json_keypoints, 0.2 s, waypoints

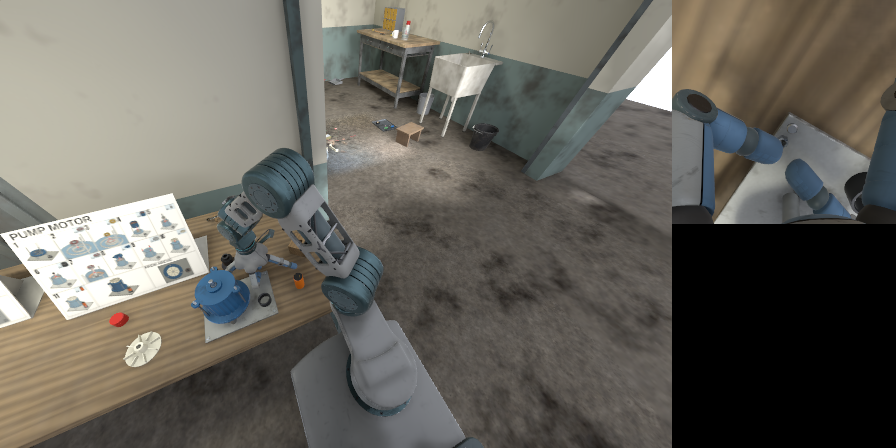R 496 222 16, 0 0 -100, -98 21 0, 11, tips 0 -15 128, 124 0 138, 0 15 127, -124 0 138. Base. Camera 13 132 734, 62 -27 -74, -39 -92 0
{"arm": {"points": [496.1, 222.0, 135.6, 511.5, 218.2, 15.6, 481.1, 224.9, 15.5], "thumb": [0.0, -14.9, 127.6], "index": [124.0, 0.0, 138.2], "middle": [0.0, 15.1, 127.2], "ring": [-124.5, 0.0, 137.6]}, "base": [0.0, 0.0, 0.000]}

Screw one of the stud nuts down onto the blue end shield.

{"arm": {"points": [495.9, 221.9, 121.4, 511.7, 218.3, 1.5, 481.0, 225.0, 1.4], "thumb": [0.0, -15.1, 127.8], "index": [124.3, 0.0, 137.8], "middle": [0.0, 15.6, 127.6], "ring": [-123.8, 0.0, 137.3]}}
